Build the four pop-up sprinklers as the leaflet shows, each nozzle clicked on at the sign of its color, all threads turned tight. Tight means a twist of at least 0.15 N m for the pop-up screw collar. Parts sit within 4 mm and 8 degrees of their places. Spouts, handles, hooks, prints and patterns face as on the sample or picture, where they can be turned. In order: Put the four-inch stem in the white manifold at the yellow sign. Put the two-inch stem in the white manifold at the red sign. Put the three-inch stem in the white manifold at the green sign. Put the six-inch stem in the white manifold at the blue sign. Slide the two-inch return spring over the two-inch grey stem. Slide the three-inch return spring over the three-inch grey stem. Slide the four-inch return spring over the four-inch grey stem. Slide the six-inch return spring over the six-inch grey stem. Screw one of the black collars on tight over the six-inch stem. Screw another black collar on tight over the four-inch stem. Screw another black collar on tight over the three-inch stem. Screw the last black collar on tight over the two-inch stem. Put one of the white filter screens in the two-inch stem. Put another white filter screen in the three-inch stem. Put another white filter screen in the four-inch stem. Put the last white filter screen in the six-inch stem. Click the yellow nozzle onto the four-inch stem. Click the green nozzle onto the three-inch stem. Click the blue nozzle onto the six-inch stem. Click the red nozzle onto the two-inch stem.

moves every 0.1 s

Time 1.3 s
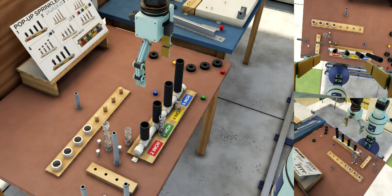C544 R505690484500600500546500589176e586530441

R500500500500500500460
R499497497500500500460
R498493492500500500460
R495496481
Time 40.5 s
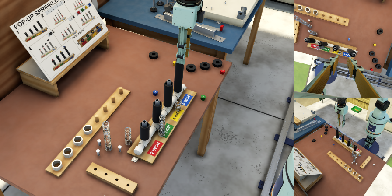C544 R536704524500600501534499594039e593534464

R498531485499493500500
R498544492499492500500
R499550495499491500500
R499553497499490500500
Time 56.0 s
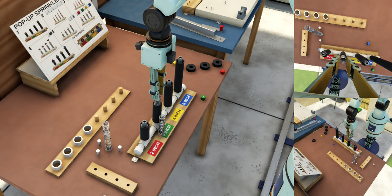C544 R510726492500600500546500589026e567544457

R500523500
R500515500
R500508500500500501522
R500503499
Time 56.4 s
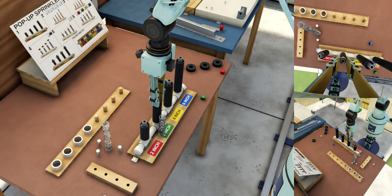C544 R510733492500600500546500589026e563548460

R500501500
hold
hold
hold
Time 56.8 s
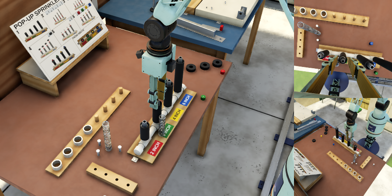C544 R510734492499600500546500589048e563548460

hold
hold
R500490500
R500480499500501499506
R501473497500505499500
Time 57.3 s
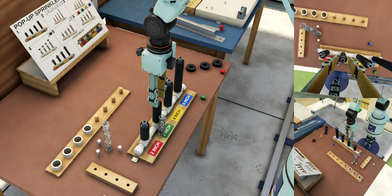C544 R510729492500600500547500588048e565546458

R502474495500510500500
R506482489500512500500
R508492484500512500500
R508500482500512499500
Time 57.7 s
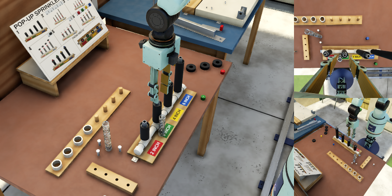C544 R512721487500600501561500579054e571540453

R508504483500511499500
R506515486499513500500
R504527492499516500500
R503533496499517499500
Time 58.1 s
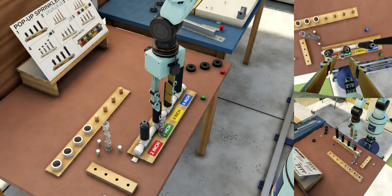C544 R515728481500600501576499565054e568542452

R501531498499516500500
R500522500500512500500
R500512500500506500500
R500504499500502501500
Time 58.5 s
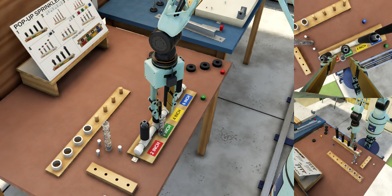C544 R515738481501600500587499550054e561548456

hold
hold
hold
R500507501
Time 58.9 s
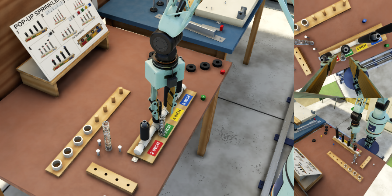C544 R515738481500600500587500549054e561548456

R500513500
R499514500
R500510500
hold
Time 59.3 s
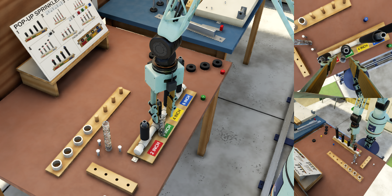C544 R515743481500600500587500549054e557551458

R500502500
hold
R500500500500500500470
hold
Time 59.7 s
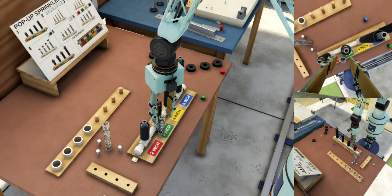C544 R515744481500600500587500549054e557551458

hold
hold
hold
hold
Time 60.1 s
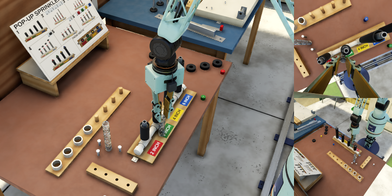C544 R515744481500600500587500549026e557551458

hold
R500500500500500500497
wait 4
R501490500500499500500
R505480501500497500500
R515470505500494500500
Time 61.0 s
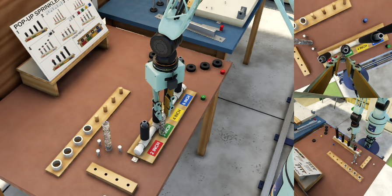C544 R516739481500600500586500551026e560548456

R524465509500491500500
R529462513500489500500
R530461516500488499500
R523460520500488499500
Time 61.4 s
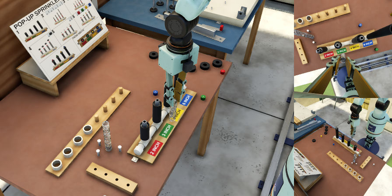C544 R528723486499600500577501564026e578537453

R515457523500488499500
R504457527500488498500
R494459530500488498500
R487461533501488498500
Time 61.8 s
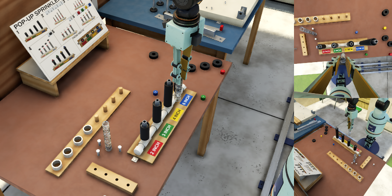C544 R530704498499600500564501577026e592530451

R484464534501489498500
R483473534501490499500
R485482531501491500500
R490495523501493500500
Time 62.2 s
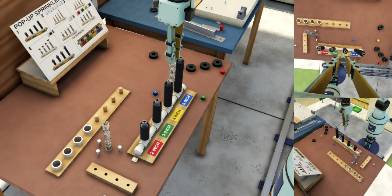C544 R524692512500600499551501586026e593531454

R494507514501496500500
R497514507501498500500
R499514502
R500508500
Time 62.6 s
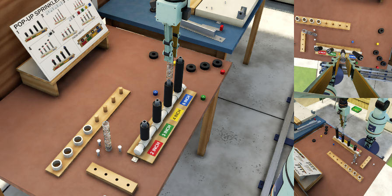C544 R523696516500600499547500588026e589534458

hold
hold
hold
R500501500
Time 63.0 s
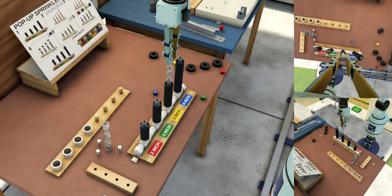C544 R522697516500600500547500588026e589534458

R500503500
R500504500
R500505499
R500505499
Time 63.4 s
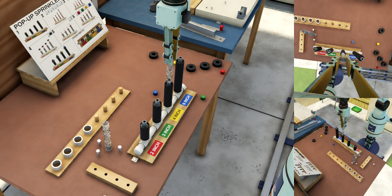C544 R523699515500600500547500588026e589534459

R499505500
R500505501
R500503500
hold
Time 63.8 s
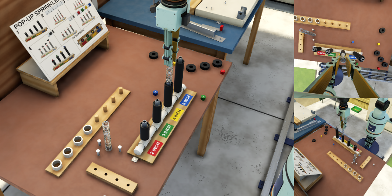C544 R522700515500600500547500588026e588535459

hold
hold
R500506500
R500513500
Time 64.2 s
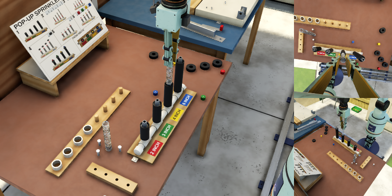C544 R522702515500600500547500588026e587535460

R500521501
R500527501
R500535500
R500539500
